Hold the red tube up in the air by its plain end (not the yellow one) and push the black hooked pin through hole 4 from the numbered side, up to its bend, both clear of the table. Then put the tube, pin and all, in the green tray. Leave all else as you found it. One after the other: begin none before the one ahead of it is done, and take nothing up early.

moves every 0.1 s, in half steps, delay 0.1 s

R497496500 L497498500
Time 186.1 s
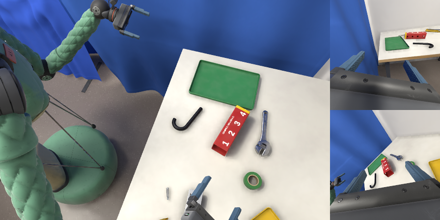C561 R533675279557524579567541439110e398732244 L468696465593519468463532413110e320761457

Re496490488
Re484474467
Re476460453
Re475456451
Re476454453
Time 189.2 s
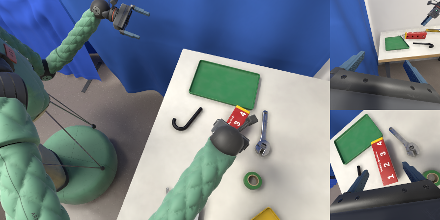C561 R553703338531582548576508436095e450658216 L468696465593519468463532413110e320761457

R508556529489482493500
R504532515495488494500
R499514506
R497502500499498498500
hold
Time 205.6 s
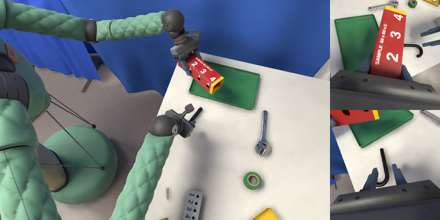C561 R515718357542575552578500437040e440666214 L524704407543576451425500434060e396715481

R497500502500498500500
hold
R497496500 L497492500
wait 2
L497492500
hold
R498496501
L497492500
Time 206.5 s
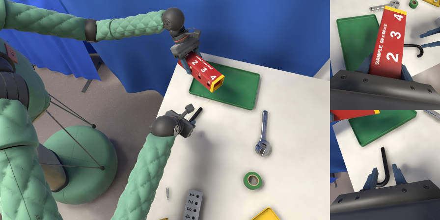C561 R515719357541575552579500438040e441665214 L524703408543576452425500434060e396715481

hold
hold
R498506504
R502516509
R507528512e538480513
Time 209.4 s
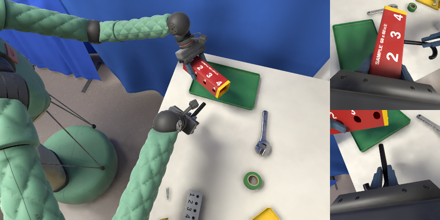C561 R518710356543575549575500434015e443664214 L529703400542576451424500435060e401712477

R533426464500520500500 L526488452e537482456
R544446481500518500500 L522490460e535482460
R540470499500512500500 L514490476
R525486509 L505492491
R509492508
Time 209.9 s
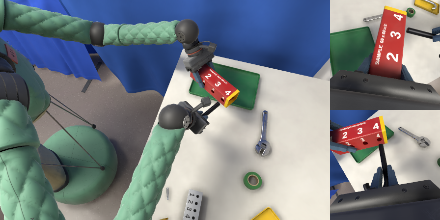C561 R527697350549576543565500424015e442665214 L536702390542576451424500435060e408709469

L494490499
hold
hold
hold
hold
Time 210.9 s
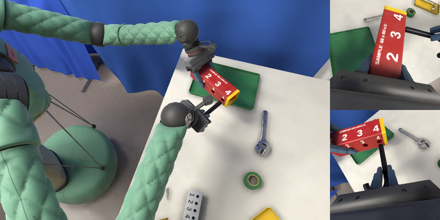C561 R528697351550575543565500424015e444663215 L536702390542576451424500435060e408709469

R496494501
R498494504502500499500
R501492507
R502492509
R503492510
R505494509
R506494508
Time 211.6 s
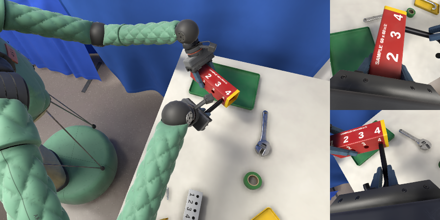C561 R529697353550575543565500424015e447662216 L536702390542576451424500435060e408709469

R505494506
R503494508
R505494509
R505494509
R506494508 L497492500
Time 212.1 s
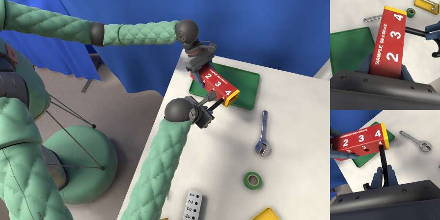C561 R532697355550575543565500424015e450659217 L536702390542576451424500435060e408709469

R505494506
R505494506
R505494509
R505494509
R505494509
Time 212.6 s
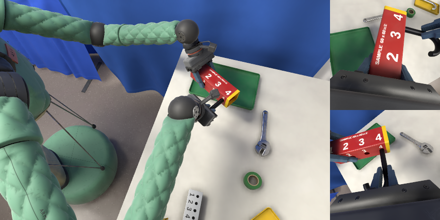C561 R534697357550575543565500424015e453657219 L536702390542576451424500435060e408709469

R503494508
R505494506
R506494508
R506494508e523470510
R505494509
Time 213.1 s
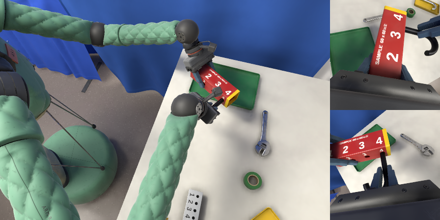C561 R536697359550575543565500424015e457653220 L536702390542576451424500435060e408709469

R503494508
R505494509
R503494508
R503494508
R506494508
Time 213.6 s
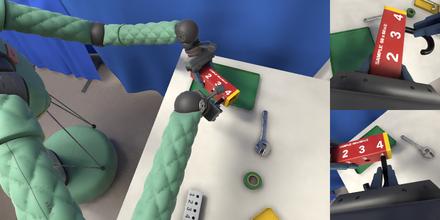C561 R539697361550575543565500424015e460649222 L536702390542576451424500435060e408709469

R506494508
R506494508
R503494508
R503494508
R505494509
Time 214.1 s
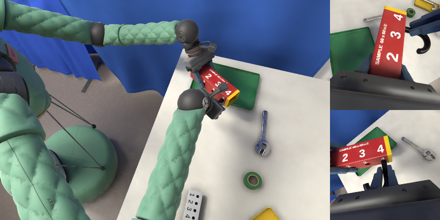C561 R541697363550575543565500424015e463645223 L536702390542576451424500435060e408709469

R505494509
R505494509
R503492508
R502492506
R501494504
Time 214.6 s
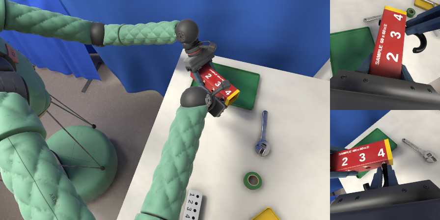C561 R543697365550575543565500424015e467641225 L536702390542576451424500435060e408709469

hold
hold
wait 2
R496496501502500499513
hold
hold
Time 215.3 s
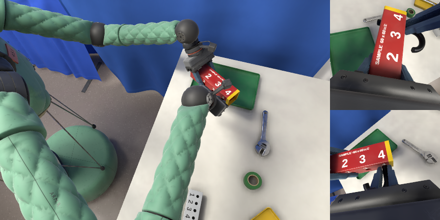C561 R544697365550575543565500424015e467640226 L536702390542576451424500435060e408709469

hold
R496496498
R488500491
R476504483
R459514466
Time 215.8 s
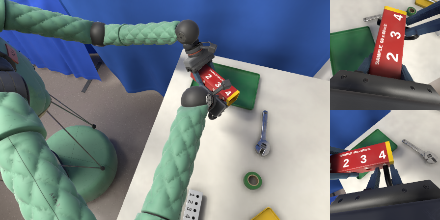C561 R543697365550575544565500424028e466642225 L536702390542577452424501435060e408709469

R445520452499500498481e434570465 L496490501496500498500
R437524445
R439526448
R459530466 L497490500
R483532488
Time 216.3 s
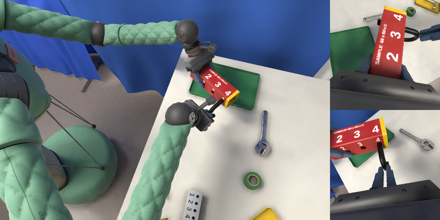C561 R530703353551574543565500424008e447662216 L536702390542577452424500435060e408709469

R501522504 L498492501
R510508510
R514496515
R514494515e540466515
R515494516e542460515
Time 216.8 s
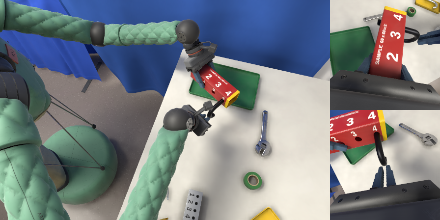C561 R531708353551575543565500424008e447662216 L536702390542577452424500435059e408709469

R516496518 L494490499
R518496519
R519496518
R515494516
R513494513500500500500
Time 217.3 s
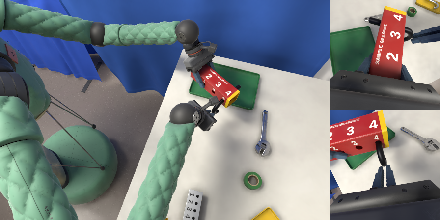C561 R536708358551575543565500424008e455655220 L536702390542577452425500434060e408709469

R509496511
R506496508
R502494506
hold
hold
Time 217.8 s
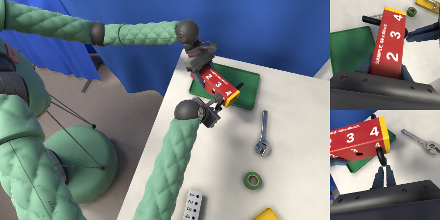C561 R539708360550575543565500424008e460650222 L536702390542577452425500434060e408709469

R497496500
hold
hold
hold
R496496498
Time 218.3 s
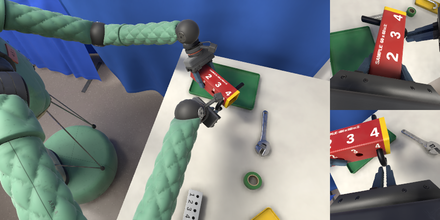C561 R539708360550575543565500424008e460650222 L536702390542577452424500434060e408709469

hold
hold
hold
R489494493 L498490501
R480492485 L501492504
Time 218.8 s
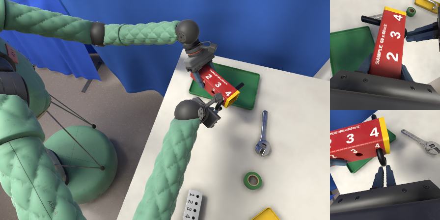C561 R539708360550575543565500424008e460651222 L536702390542577452424500435060e408709469

R465492474e462538484 L509496508495498497500
R452494464500500500540e443548476 L521502517495496497500
R441500454500500500540e425558472 L539510528498494497500
R439508451500500500540e417556471 L557514537498492497500
R444512455500500500536e423544476 L569516543496490495500
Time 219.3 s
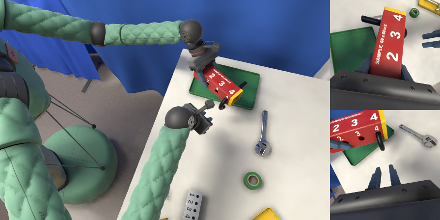C561 R530707352550575543565500424034e446663216 L541705393543577452426500433060e409707468

R453512463e437530481 L570516544496490495500
R459510466e442528484 L569522545496490495500
R462508471e443540492 L563526545496490495500
R470502478e454544500 L541526539496490495500
R476500486e468538505 L517526535496490495500
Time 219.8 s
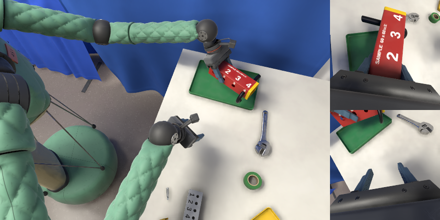C561 R518711342550575543565500424070e426675211 L559713404547577456432499426060e415701464

Re490520503 L491518530496494495500
L474506528
L468498525
L468500525
L469504522
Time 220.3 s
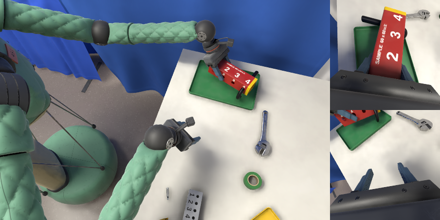C561 R516711341550575543565500424070e420680211 L558719412550576458436500423060e411705467

L470506521
R497496500 L473514521e484514512
L478520517e488510507
L483526514e494506502
L491520505e499506496
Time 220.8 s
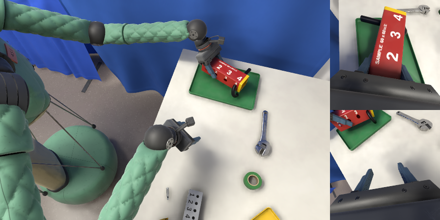C561 R516711341550575543565500424070e420680211 L552723417550575457436499424059e405711472

L492510503
L492504503
L494498502498498494500
hold
hold
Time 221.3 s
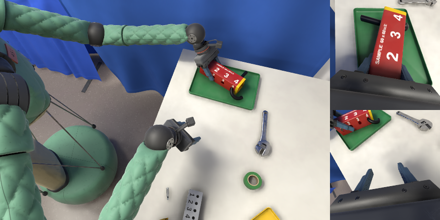C561 R516711340550575543565500424070e420680211 L550728418550576458436500423060e403713473

hold
hold
hold
L498488497
hold
hold
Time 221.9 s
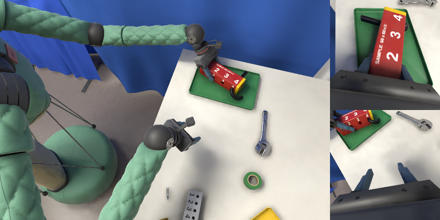C561 R516711341550575543565500424070e420680211 L551728418551576458436500423060e403713473

hold
L496494501
L497500500499500498522
L497500500
hold
R497498500 L498500501499500498500
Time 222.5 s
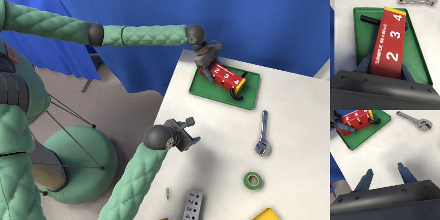C561 R516711341550575543565500424070e420680211 L551728418550576458436500423077e403713472

L498498501
L495488504
L491472505
L486448511
L481426515e510476520
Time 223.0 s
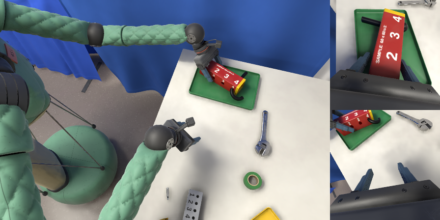C561 R516711340550575543565500424070e420680211 L550726418551575458436500423082e403713473

L476410518e511470527
L475400520e513468526
L477406516e515470519
L478418514e515472516
L484438512
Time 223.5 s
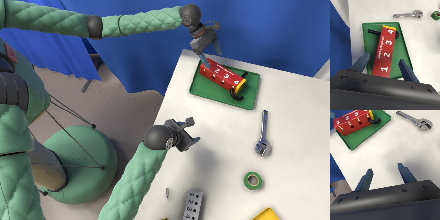C561 R516711340550575543565500424070e420680211 L545705423551575458436500423082e403707480

L489458509
L494480502
hold
L497496500
hold
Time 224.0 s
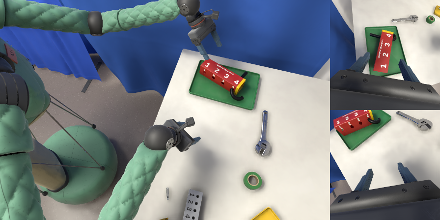C561 R516711340550575543565500424070e420680211 L543696424551575458436500423082e404705483

hold
hold
hold
hold
hold
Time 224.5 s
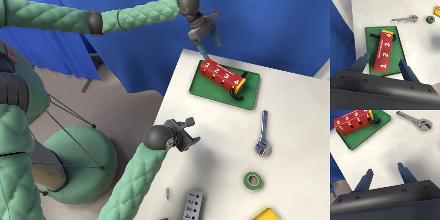C561 R516711340550575543565500424070e420680211 L543696424551575458436500423082e404705483

hold
hold
hold
hold
hold
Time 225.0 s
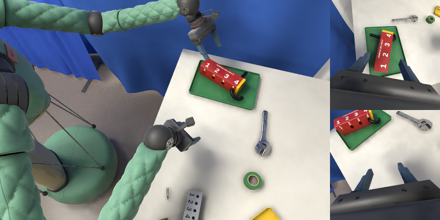C561 R516711340550575543565500424070e420680211 L543696424551575458436500423082e404705483

done
